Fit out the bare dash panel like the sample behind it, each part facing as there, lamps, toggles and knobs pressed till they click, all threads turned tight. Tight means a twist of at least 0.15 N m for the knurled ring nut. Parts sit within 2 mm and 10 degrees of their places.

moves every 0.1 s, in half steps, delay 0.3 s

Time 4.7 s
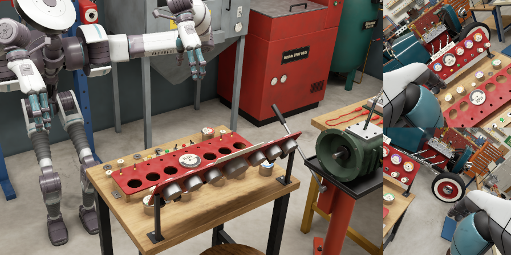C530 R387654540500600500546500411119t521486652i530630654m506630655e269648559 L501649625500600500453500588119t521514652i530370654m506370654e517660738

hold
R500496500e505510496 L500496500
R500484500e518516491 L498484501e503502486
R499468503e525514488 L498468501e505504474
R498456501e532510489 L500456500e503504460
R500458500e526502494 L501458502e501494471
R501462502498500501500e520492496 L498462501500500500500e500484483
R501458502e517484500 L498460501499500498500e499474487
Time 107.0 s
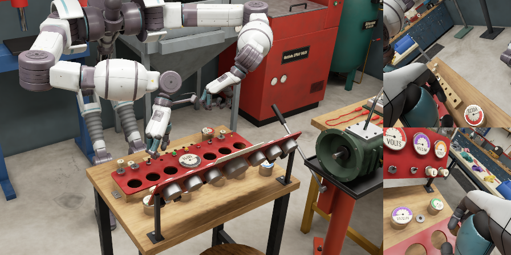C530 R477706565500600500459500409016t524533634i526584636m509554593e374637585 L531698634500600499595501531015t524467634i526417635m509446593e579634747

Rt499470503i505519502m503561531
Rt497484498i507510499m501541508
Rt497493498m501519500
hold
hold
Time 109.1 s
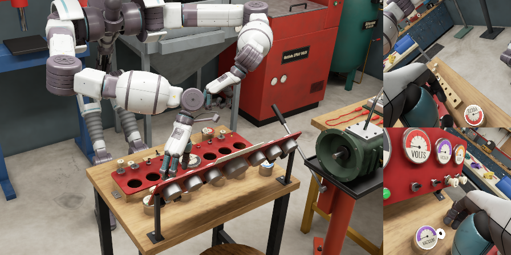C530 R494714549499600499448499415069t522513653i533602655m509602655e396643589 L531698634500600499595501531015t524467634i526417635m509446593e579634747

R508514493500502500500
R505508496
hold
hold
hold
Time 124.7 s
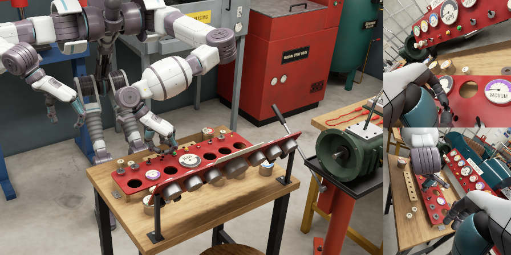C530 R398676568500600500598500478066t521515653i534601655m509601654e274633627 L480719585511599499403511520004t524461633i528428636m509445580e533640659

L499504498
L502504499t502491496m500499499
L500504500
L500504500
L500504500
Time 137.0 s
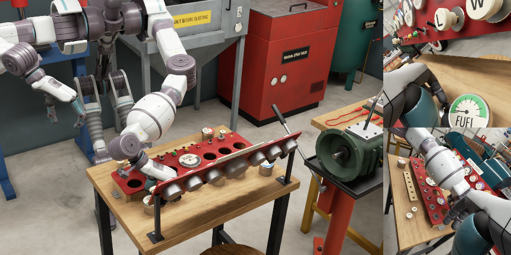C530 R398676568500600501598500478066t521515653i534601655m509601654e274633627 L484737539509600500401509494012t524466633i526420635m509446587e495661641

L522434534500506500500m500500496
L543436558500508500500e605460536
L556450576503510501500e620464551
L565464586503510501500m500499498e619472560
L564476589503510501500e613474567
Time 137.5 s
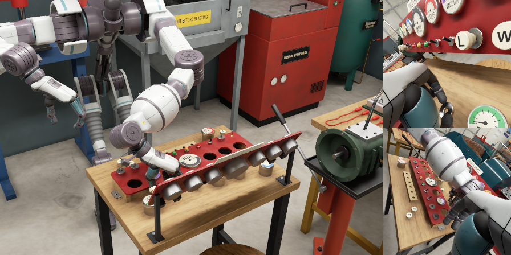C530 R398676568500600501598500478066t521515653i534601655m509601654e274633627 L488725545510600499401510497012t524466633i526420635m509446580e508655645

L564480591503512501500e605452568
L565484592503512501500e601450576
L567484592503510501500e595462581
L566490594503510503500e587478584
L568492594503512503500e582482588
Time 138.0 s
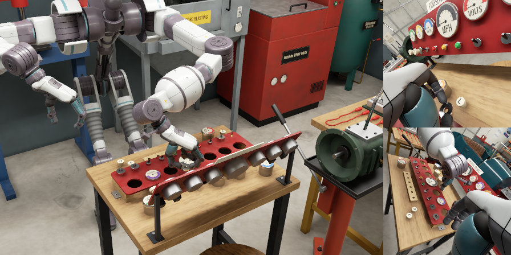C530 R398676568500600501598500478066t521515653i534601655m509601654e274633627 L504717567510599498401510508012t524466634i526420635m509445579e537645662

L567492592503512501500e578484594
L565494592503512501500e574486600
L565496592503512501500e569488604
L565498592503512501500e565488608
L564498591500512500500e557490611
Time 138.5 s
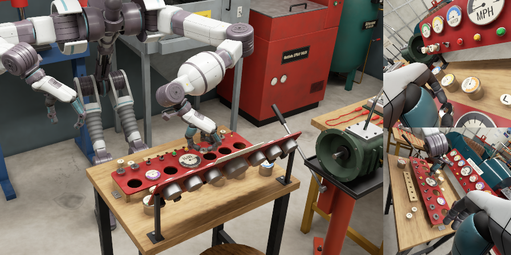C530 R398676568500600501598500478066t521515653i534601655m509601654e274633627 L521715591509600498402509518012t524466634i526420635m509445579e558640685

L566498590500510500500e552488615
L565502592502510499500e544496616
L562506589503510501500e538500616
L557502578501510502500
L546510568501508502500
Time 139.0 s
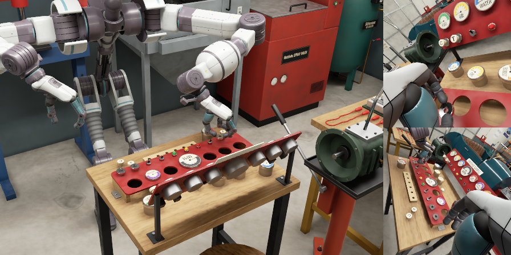C530 R398676568500600501598500478066t521515653i534601655m509601654e274634627 L538715614509600497405510528012t524466634i526420635m509445579e573638714

L536508548500506500500
L523510530500504500500
hold
hold
hold
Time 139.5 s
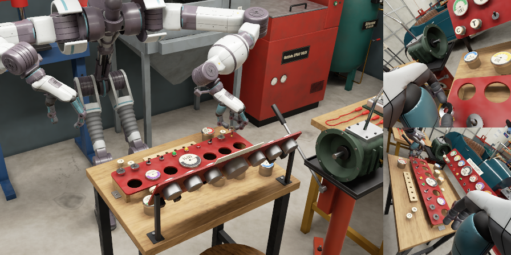C530 R398675569500600500598500478066t521515653i534601655m509601654e274633627 L549716629509600497407509535012t524466634i526420635m509445579e578639734

hold
hold
L501500502
L501502502500500504500
L501506502498500505500
L501508502
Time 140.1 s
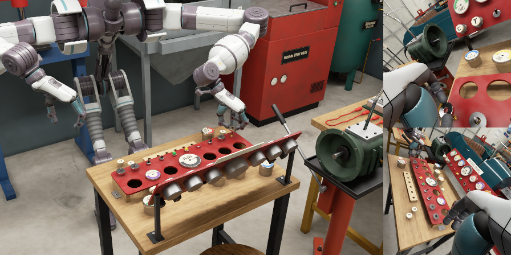C530 R398676568500600501598500478066t521515653i534601655m509601654e274633627 L549717630508600497407509535012t524466634i526420635m509445579e578639737

L499510503
L500510500
L500510500
L499510498
L500510500
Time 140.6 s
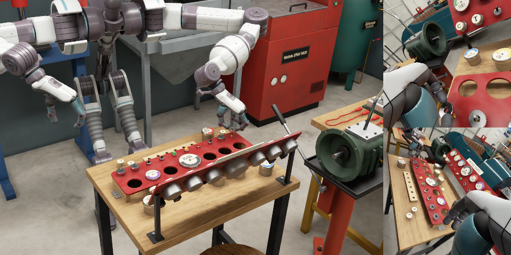C530 R398676568500600501598500478066t521515653i534601655m509601654e275633627 L549719630506600496407507535012t524466634i526420635m509445579e578640738

L500510500
L501510502
L500510500
L500510500
L500510500
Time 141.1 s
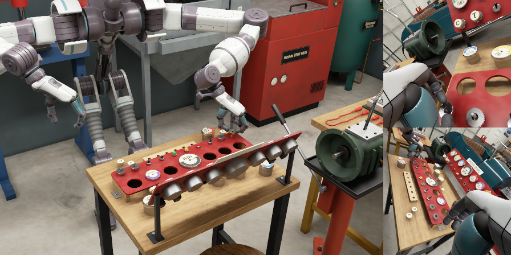C530 R398676568500600501598500478066t521515653i534601655m509601654e274633627 L549722630506600496407507535012t524466634i526420635m509445579e578641738

L500508500
Lt500491496i501508497m500499500
hold
hold
R520514496499500498500 Lt500496498i501504499
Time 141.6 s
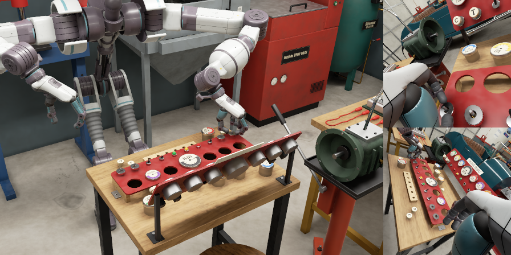C530 R398676568500600500598500478066t521515653i534601655m509601654e274633627 L549724630506600496407507535013t524466633i526421635m509444578e578642738

R543528494499500496500 L500500500t501500500i500501500m500501500
R566546488500500494500 L501486497t500501500i500499500
R580558485499500492500 L501468497
R589566486498500490500 L500450500t500502500i500498500
R592568487496500489500e553506451 L497446503500498496500t499504500i499495500m500501506
R592570487496500489500e556508452 L495452504497494488500t500504500i499494500m500502509
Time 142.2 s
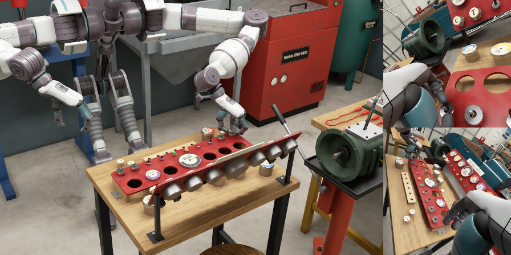C530 R405681567502600500598498478066t521515653i534601655m509601654e278634623 L549723630506600496407507535013t525466634i526420635m509445579e578642738

R589570486496500489500e559512453 L493464503497492482500t500502500m500502509
R584572488496500491500 L494482502499494486500m500499508
R573568488497500493500
R555554491497500493500 Lm500499503
R535540495
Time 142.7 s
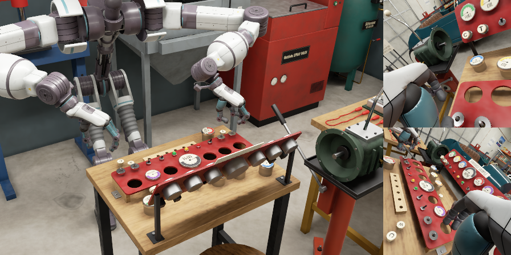C530 R431700563511599498597489479066t521515653i534601655m509601654e296637607 L549710631515599494406516531019t524470633i525414635m509447588e578638736

R517522500 L498498501m500500501
R504510500
hold
hold
Li500499500
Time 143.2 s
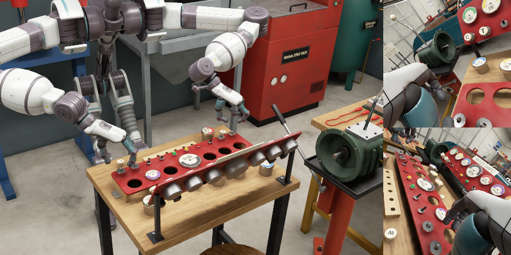C530 R442711561515599497597485479066t521515653i534601655m509601654e302640603 L549710631516599494406517531020t524470634i525413635m509446592e578638735

Lt516492503i500490503m499500507
Lt545470500i501458509m498486539
Lt558447486i503429497m496434561
Lt543431467i508429482m498380533
Lt505430458i510459480m500383490
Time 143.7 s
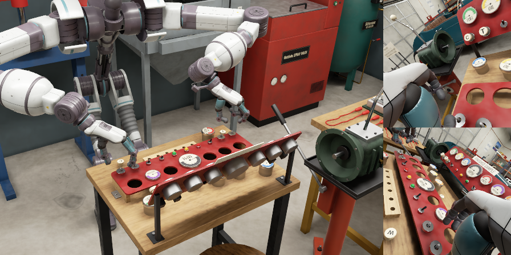C530 R442711561515599497597485479066t521515653i534601655m509601654e302640603 L549710631516599494406517531019t534466636i525406638m508446598e578638735

Lt488452467i509483487
Lt491478481i505494494m501488491
Lt495497499i498509510m500511508
Lt496518513i489546531m499555525
Lt485536519i488586534m500606501
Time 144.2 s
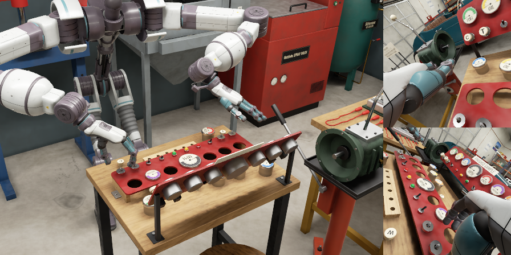C530 R441711561515599497597485479066t521515653i534601655m509601654e302640603 L549710631516599494406517531034t578374591i536326623m506314631e578638735

Lt471550511i494591519m502610455
Lt462552496i500566501m503567443
Lt471534493i502533495
Lt483520496i501513497m501503490
Lt491506496i501506498m500501493
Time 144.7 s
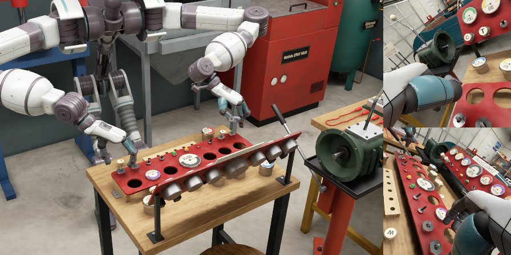C530 R441711561515599497597485479066t521515653i534601655m509601654e302640603 L549710631516599495406517531000t554416608i524418658m507438619e578638735

Li500504499
Rt520510501i500512499m500506501 Li500504499m500500496
Rt552534493i501536493m500525502 Lt498499499
Rt565562474i503558480m499555495
Rt545581453i503558469m498572477
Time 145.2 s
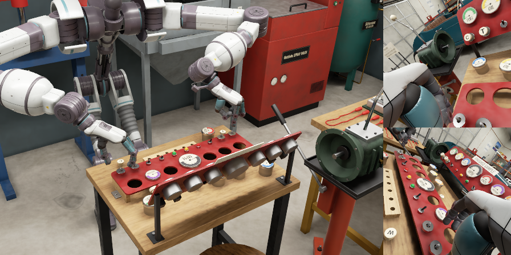C530 R441711561515599497597485479066t526517654i534604655m509602655e302640603 L549710631516599494406517531000t531446601i525439654m508446593e578638735

Rt497583444i501533478m497558471
Rt481554462i500513488
Rt486520486i500507493m499505495
Rt500497503i496492508m500490508
Rt497482513i489455530m499443526
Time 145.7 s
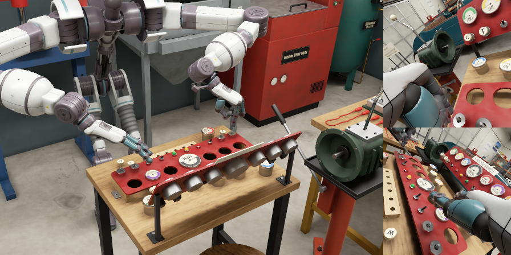C530 R442711561515599497597485479041t587615600i537671626m507684632e302640603 L549710631516599494406517531000t530445600i526440654m508446593e578638735

Rt485467516i489414534m500391504
Rt469453508i493409519m502388457
Rt460448493i499433501m503433444
Rt472464491
Rt483481496i501487497m501496490
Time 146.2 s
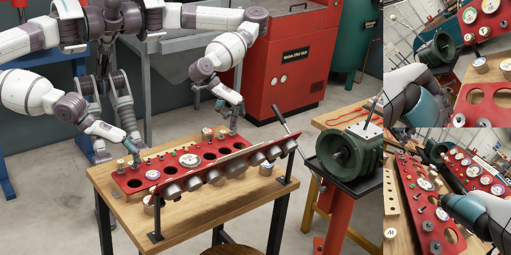C530 R441711561515599497597485479000t561593610i524594659m506574635e302640603 L549710631516599494406517531000t530445600i526440654m508446593e578638735

Rt492495497m500499493
R499502503i501495498m500500494 L501502502
R498514516499500498500t498499498 L500510511
R495530530e490506506 L497518520500498500500
R493538535i500501500e490506506 L497526529
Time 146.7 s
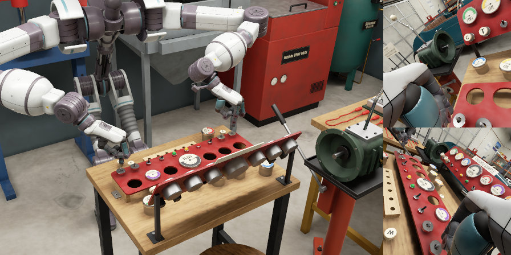C530 R441711561515599497597485479000t531555601i525563655m508554596e302640603 L549710631516599494406517531000t530445600i526440654m508446593e578638735

R496536527i500501500e493504503 L498530533
R499534518e498510501 L500530526501500502500e500508517
R504530505e506512498 L499528518e500502506
R518518486e519506488 L499524507
R531512475e535506480 L501530502
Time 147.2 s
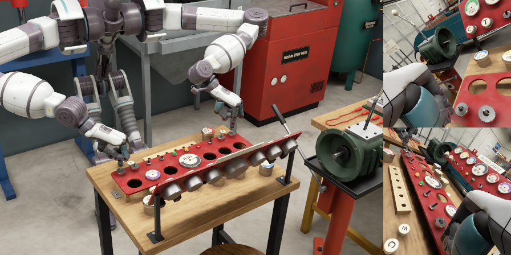C530 R440719568516599496596484479000t530554600i526559653m508554593e300643604 L548717638516599495406517530000t530445600i526440654m508446593e579641740

R529502465e533500480 L517518484
R516500455 L531508470
R496502452i499502501 L525504460
R480500456i499500500 L510502455i500499500
R467502470 L491502456
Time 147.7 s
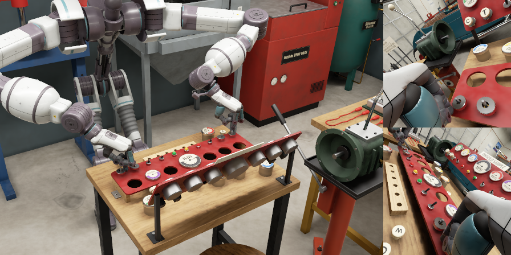C530 R446722564516599497596484479000t530554600i526560654m508554593e306643601 L550721637516599495406516530000t530445600i526441654m508446593e579642739

R457500485i500496499 L477502464i500502499
R451496496i501494498 L465502477e492500458
R452492509i501493498 L460502490500500500500i501505499e491498461
R463490536 L451498502i501508498
R483490559i500497499 L452494515
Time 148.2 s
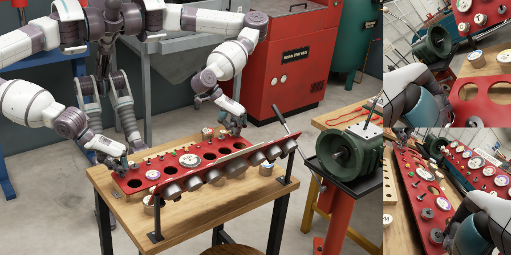C530 R439722556516599496596484479000t530555600i525565655m508554593e303644603 L550721627516599495406516530000t530445600i524432656m508446593e577642731

R516500561i500499500e496492501 L467492541i501510497
R548506543 L490490562i501510497
R558508511 L526500559i500503499e510496563
R551506482 L551510536i500501500e511492565
R531504464 L555512504i500499500e504494537
